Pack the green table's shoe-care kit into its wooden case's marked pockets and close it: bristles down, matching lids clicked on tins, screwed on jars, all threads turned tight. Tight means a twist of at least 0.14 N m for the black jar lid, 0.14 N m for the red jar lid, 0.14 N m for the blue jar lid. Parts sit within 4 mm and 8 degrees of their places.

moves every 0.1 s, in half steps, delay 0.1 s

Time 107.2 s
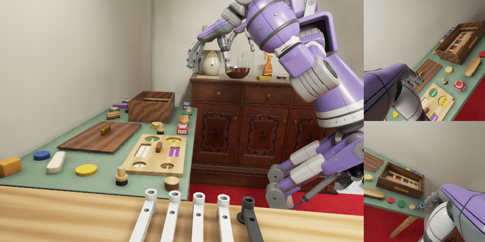C517 R570499547500600500409500542096t515488623i521606624m504606625r487607622e607452611 L524515446500600500591500458096t515512623i521394624m504394625r487393622e589521409

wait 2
R504504496496500496500
R511512487487500491500
R518518480476500485500e498520514
R527522471467500478500e500524520
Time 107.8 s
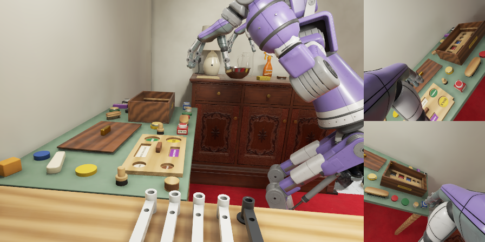C517 R572501545504600494409506541096t515488623i521606624m504606625r487607622e607453611 L524515446500600500591500458096t515512623i521394624m504394625r487393622e589521409

R534524462460500470500e501528524
R543520453452502465500e499538528
R550510444441506458500e500548534
R556494439432510451500e502558538
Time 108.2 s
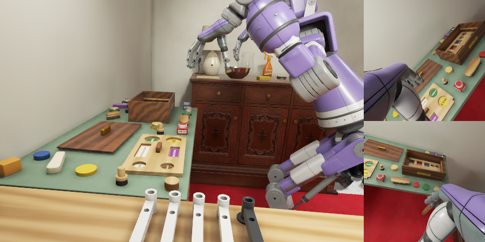C517 R580505535525590464414538535096t515488623i521606624m504606625r487607622e607459616 L524515446500600500591500458096t515512623i521394624m504394625r487393622e589521409

R557476437425514446500e506564540
R553452438419520439500e510570539
R542424445413526429500e517574542
R524400459411532422500e523576542
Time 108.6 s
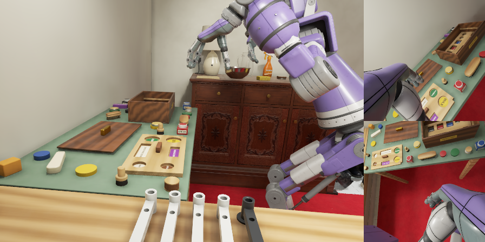C517 R592496520545543422442580511096t515488623i521606624m504606625r487607622e608472624 L524515446500600500591500458096t515512623i521394624m504394625r487393622e589521409

R498382482408538414500e529582539
R467372510405542406500e537586538
R430376542406546402500e544586537
R396392576407550394500e552586534
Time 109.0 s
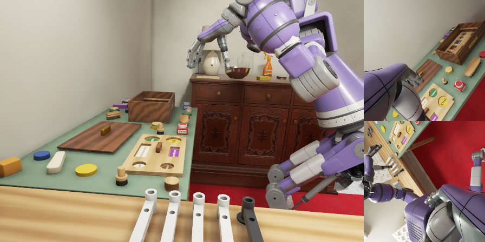C517 R589468517520461410495591459096t515488623i521606624m504606625r487607622e614487632 L524515446500600500591500458096t515512623i521394624m504394625r487393622e589521409

R372426609411552389500e557580528
R357472637412552385500e565574525
R351522660414554379500
R359574673418554377500
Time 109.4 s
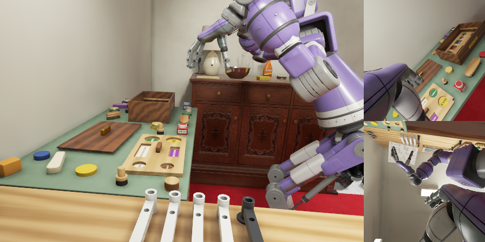C517 R559455543444430456524537410096t515488623i521606624m504606625r487607622e625502638 L524515446500600500591500458096t515512623i521394624m504394625r487393622e589521409

R386610670422552382500
R419628658425548386500e563538507
R453626638430546395500e551526504
R487618612435542405500e543518503
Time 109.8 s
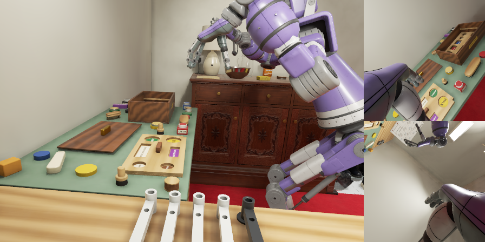C517 R536482582401500515486469406096t515488623i521606624m504606625r487607622e642513641 L524515446500600500591500458096t515512623i521394624m504394625r487393622e589521409

R512606591440538412500e534512502
R532596573445534420500e530510501
R549590555449532425500e526506501
R561582539456528429500e524504501
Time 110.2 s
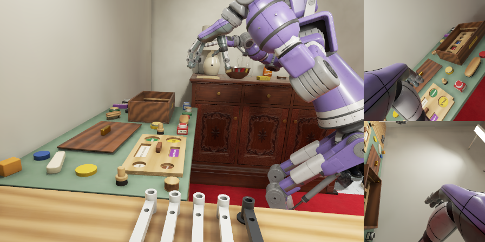C517 R543506599425562524442455432096t515488623i521606624m504606625r487607622e649515641 L524515446500600500591500458096t515512623i521394624m504394625r487393622e589521409

R572574528460526432500e524504501
R575562520467522437500e522500501
R576554512471518443500e518500500
R573542506476516448500e514500500
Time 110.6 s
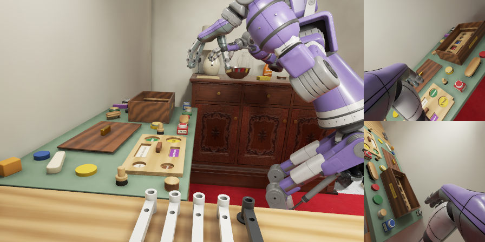C517 R559521603463592512416473453096t515488623i521606624m504606625r487607622e654516641 L524515446500600500591500458096t515512623i521394624m504394625r487393622e589521409

R569532502481514454500e512500501
R561524501486510461500e510500501
R550518500488508469500e510500501
R540512499491506477500e506500499
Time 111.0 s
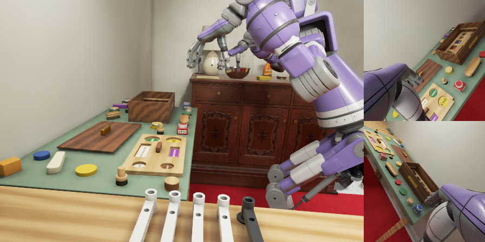C517 R572526602489599503408491462096t515488623i521606624m504606625r487607622e657516641 L524515446500600500591500458096t515512623i521394624m504394625r487393622e589521409

R530506501496504482500e502500500
R518504500497502488500
hold
hold
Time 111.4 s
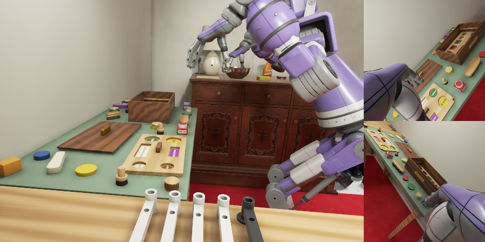C517 R578528602500600500406500465096t515488623i521606624m504606625r487607622e658516641 L524515446500600500591500458096t515512623i521394624m504394625r487393622e589521409

hold
hold
L499502506500502500500
L496504517500504500500
L495508527502508500500e487506508
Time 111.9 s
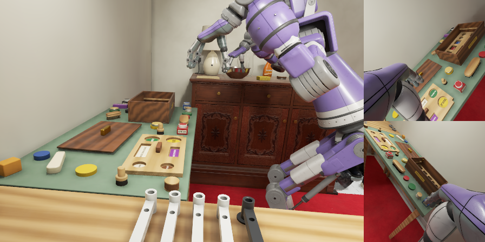C517 R578528602500600500406500465096t515488623i521606624m504606625r487607622e658516641 L524515447500600500591500458096t515512623i521394624m504394625r487393622e589521409

L492510539502512500500e481510510
L492512551504516502500e479510512
L491514563504520502500e477508513
L494516571504522500500e470508518
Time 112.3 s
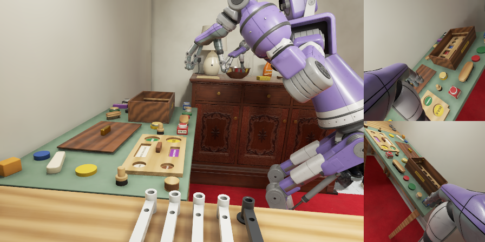C517 R578528602500600500406500465096t515488623i521606624m504606625r487607622e658516641 L522518457500600502585501448096t515512623i521394624m504394625r487393622e584522411

L497514581504524500500e464506520
L500514587502526502500e464506520
L504514592502528502500e462504522
L510512591502530502500e462502522
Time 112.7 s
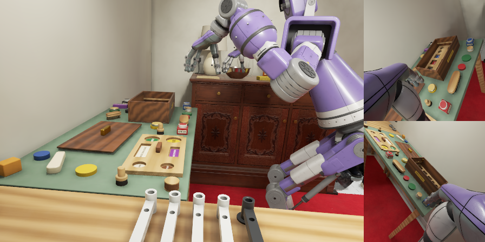C517 R578528602500600500406500465096t515488623i521606624m504606625r487607622e658516641 L522521475500600503574502433096t515512623i521394624m504394625r487393622e576522415

L516512591502530502500e464500522
L520512586502530502500e465498524
L523510582502528502500
L529510577500528502500
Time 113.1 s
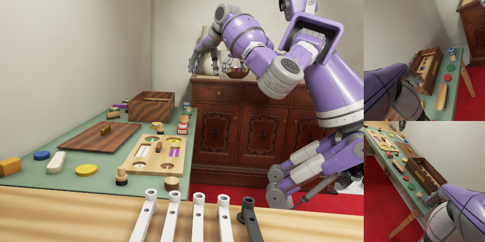C517 R578528602500600500406500465096t515488623i521606624m504606625r487607622e658516641 L526523491500600503560503420096t515512623i521394624m504394625r487393622e571521419

L530510567500526500500e470490520
L529512559500524500500e476486515
L528512549498520500500e479484512
L525510539498516500500e483484510
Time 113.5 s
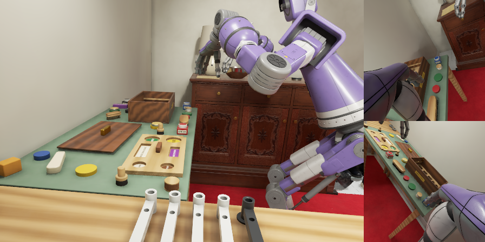C517 R578528602500600500406500465096t515488623i521606624m504606625r487607622e658516641 L532526505500600502544502410096t515512623i521394624m504394625r487393622e564519423

L522508532498514500500e485488510
L517506522498510500500e489492507
L512504515500508500500e494494505
L507502507e498496500
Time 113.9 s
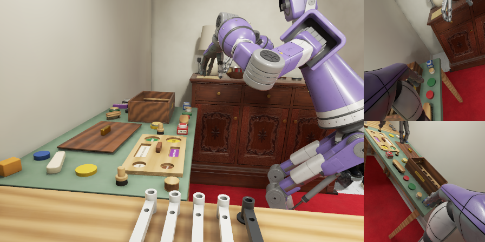C517 R578528602500600500406500465096t515488623i521606624m504606625r487607622e658516641 L536527511500600500536500407096t515512623i521394624m504394625r487393622e561516426

hold
L500500500
hold
hold
E502504
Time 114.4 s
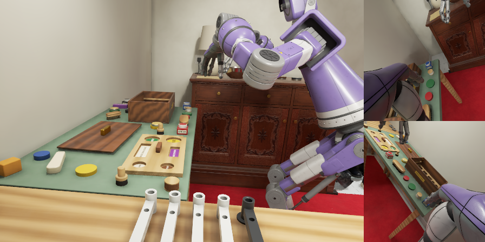C517 R578528602500600500406500465096t515488623i521606624m504606625r487607622e658516641 L537528511500600500535500406096t515512623i521394624m504394625r487393622e560516426

E514524
E531553
E547581
E553590
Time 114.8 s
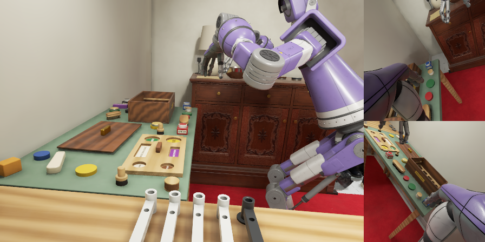C517 R578528602500600500406500465096t515488623i521606624m504606625r487607622e658516641 L537528511500600500535500406096t515512623i521394624m504394625r487393622e560516426

E545577
hold
hold
hold
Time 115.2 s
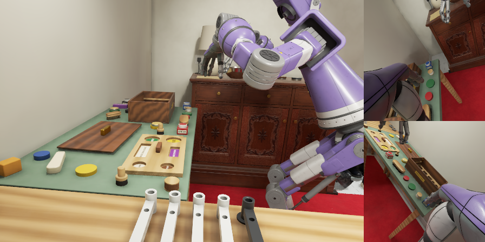C517 R578528602500600500406500465096t515488623i521606624m504606625r487607622e658516641 L537528511500600500535500406096t515512623i521394624m504394625r487393622e560516426

hold
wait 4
Li501500500r500505501
Lm501500500r500528499
Li502500500m502500500r501560478
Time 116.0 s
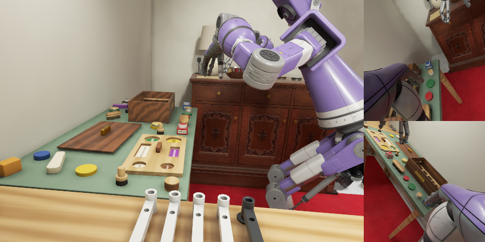C517 R578528602500600500406500465096t515488623i521606624m504606625r487607622e658516641 L537528511500600500535500406096t515512623i522395624m504394625r487397622e560516426

Lr502558452
Lr505533448
Lr502508471
Lr500501491
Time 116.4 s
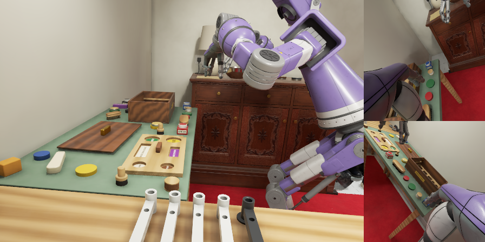C517 R578528602500600500406500465096t515488623i521606624m504606625r487607622e658516641 L537528511500600500535500406096t515512623i523394624m506394625r490460578e560516426

Lr500499496
hold
Ri501500500r500495501
Rm501500500r500472499
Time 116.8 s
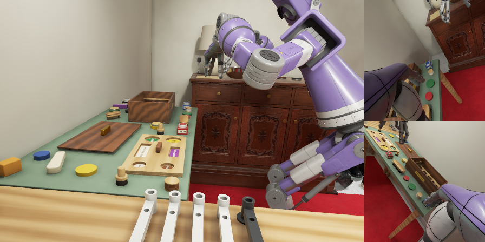C517 R578528602500600500406500465096t515488623i521606624m504606625r487607622e658516641 L537528511500600500535500406096t515512623i523394624m506394625r490460566e560516426

Ri502500500m502500500r501440477
Ri502500500r502442452
Rr505468448
Rr502493468
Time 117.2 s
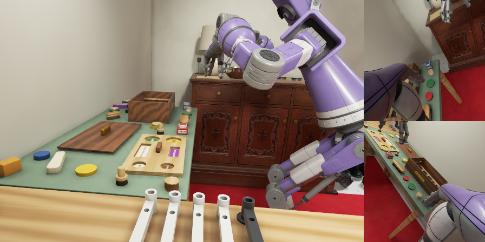C517 R578528602500600500406500465096t515488623i523605624m506606625r490542587e658516641 L537528511500600500535500406096t515512623i523394624m506394625r490459566e560516426

Rr500499491
Rr500500497
L492508499500492500500t500496501i500507501m500504500
L472526498500472500500t500490501i500513501m500510500
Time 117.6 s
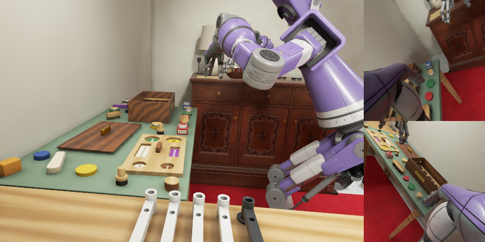C517 R578528602500600500406500465096t515488623i524606624m506606625r490540568e658516641 L537528511500600500535500406096t515512623i523394624m506394625r490459566e560516426

L452544497500452500500t500489501i501514501m500512500
L436560497500436500500t500488500i501511500m500512500
L424568497500426500500t500488500i500511500m500512500
L420574497500420502500t500487500i500511500m500512500
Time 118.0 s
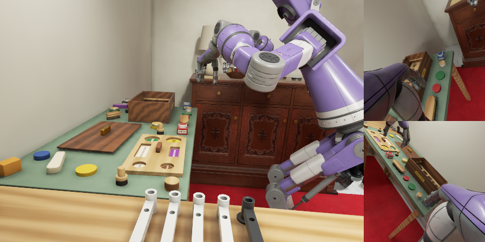C517 R578528602500600500406500465096t515488623i524606624m506606625r490540566e658516641 L528536511500600500561500421076t515500624i524410626m506407625r490459566e561518426

L420572497500420502500t500487500i500511500m500512500
L422572497500422502500t500488500i500512500m500512500
L426568498500426502500t500490500i500512500m500512500
L440556498498440502500t500491500i500506500m500512500
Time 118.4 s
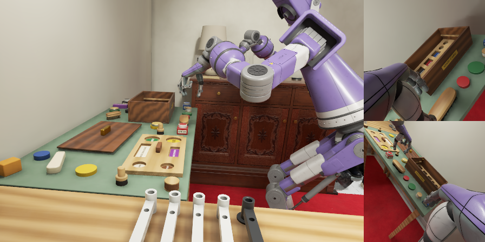C517 R578528602500600500406500465096t515488623i524606624m506606625r490540566e658516641 L510553510501600500596499473042t515483624i524427626m506424625r490459566e558531438

L458538498498458502500t500492500i500505500m500505500
L480518499500478502500t500497500m500504500
Lt500497500
Lt500495499i499504499m500504499
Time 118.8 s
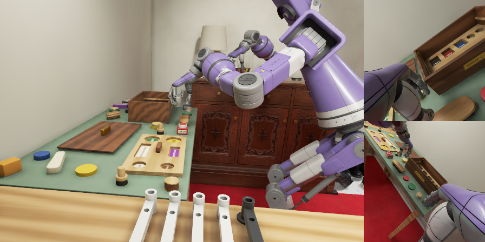C517 R578528602500600500406500465096t515488623i524606624m506606625r490540566e658516641 L502559510500600500600500498027t515475624i524433626m506432625r490459566e556534443

Lt500499500i500500499m500501500
Lt500515500i500499500
Lt500532500
Lt500527501
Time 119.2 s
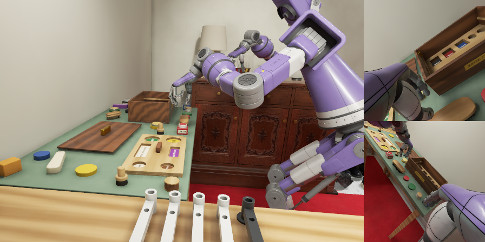C517 R578528602500600500406500465096t515488623i524606624m506606625r490540566e658516641 L502559510500600500600500498026t515476624i524434625m506434625r490459566e556534443

Lt500519500
Lt500509499
hold
hold
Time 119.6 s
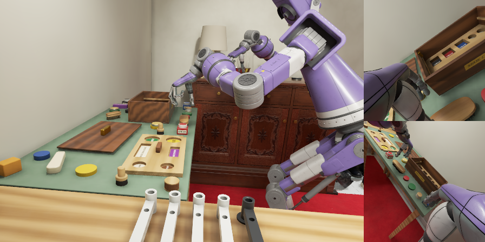C517 R578528602500600500406500465096t515488623i524606624m506606625r490540566e658516641 L502559510500600500600500498057t515505625i524433625m506434625r490459566e556534443

hold
hold
hold
L500528500
L500554500
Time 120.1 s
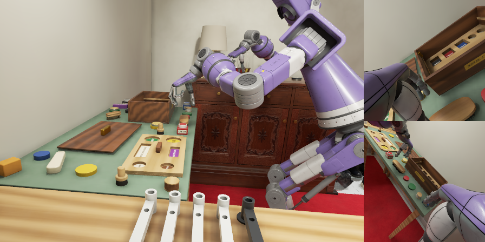C517 R578528602500600500406500465096t515488623i524606624m506606625r490540566e658516641 L502559510500600500600500498058t515507624i524433625m506434625r490459566e556534443

L500568500
L500566500
L500560500
L500550500
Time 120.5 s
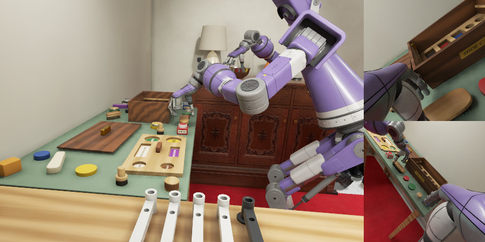C517 R578528602500600500406500465096t515488623i524606624m506606625r490540566e658516641 L502574510500600500600500498058t515507624i524433625m506434625r490459566e561540442

L500528500
hold
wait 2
Lt499492500i498504500m498505499
hold
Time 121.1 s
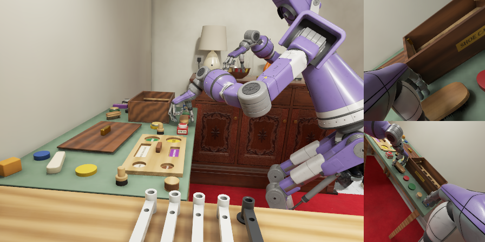C517 R578528602500600500406500465096t515488623i524606624m506606625r490540566e658516641 L502578510500600500600500498058t515507624i524433625m506434625r490459566e562541442

Lt499491500i499504500m499505499
Lt501490500i500504500m500505499
Li500505500m500505499
Li499505499m500505499
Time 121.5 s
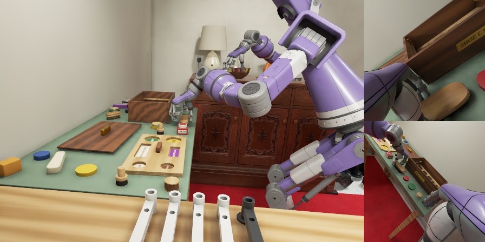C517 R578528602500600500406500465096t515488623i524606624m506606625r490540566e658516641 L502578510500600500600500498042t514496624i522438626m504440624r490459566e562541442

Lt500493500i499506498m500505499
Lt500491500i499507498m500505499
Lt499489500i499507498m500506498
Lt499488501m500506498
Lt498489501m500507497
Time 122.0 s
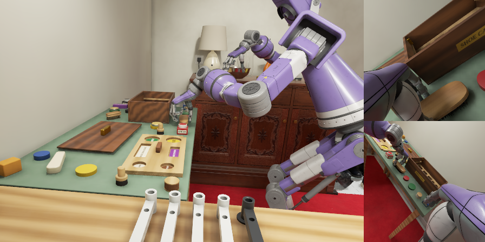C517 R578528602500600500406500465096t515488623i524606624m506606625r490540566e658516641 L502578510500600500600500498037t515495624i521443625m504443625r490459566e562541442

Lt498489501m501508496
L500496500e496492499
L500472500e490484499
L500438500
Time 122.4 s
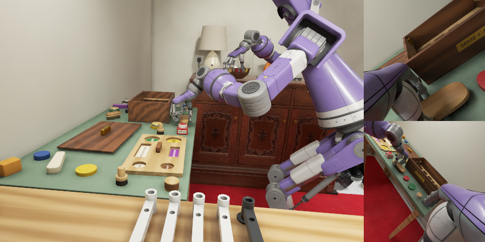C517 R578528602500600500406500465096t515488623i524606624m506606625r490540566e658516641 L502577510500600500600500498036t514496625i521444625m504444624r490459566e562540442

L500408500
L497396504
L484398514
L466412527
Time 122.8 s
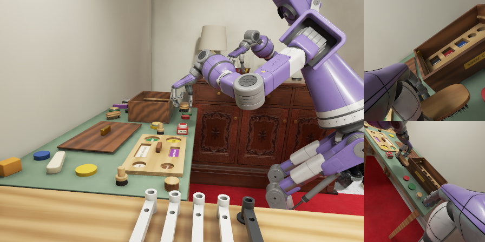C517 R578528602500600500406500465096t515488623i524606624m506606625r490540566e658516641 L501556511500600500600500498036t514496625i521444625m504444624r490459566e555534445

R500500502 L439444544498502500500
L421476560
L410494568500504500500e462478583
L410502568e466474582
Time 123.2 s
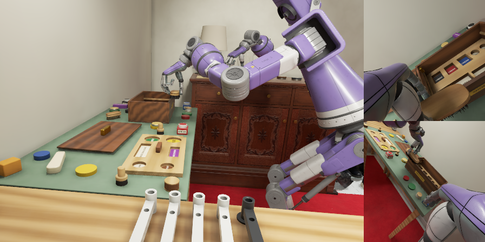C517 R578528602500600500406500465096t515488623i524606624m506606625r490540566e658516641 L489548520501600499600499497036t514496625i521444625m504444624r490459566e548530457

L423514556
L439530544502502502500
L462546527
L480556513
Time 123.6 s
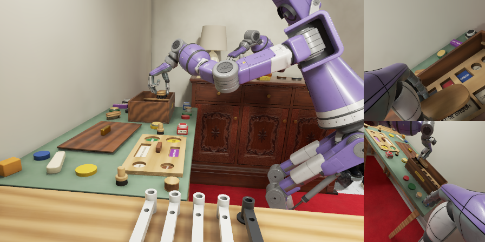C517 R578528602500600500406500465096t515488623i524606624m506606625r490540566e658516641 L473553532501600500600499495036t514496625i521444625m504444624r490459566e543527474

L493560505
L500560502500500502500
L500558500
L500550498
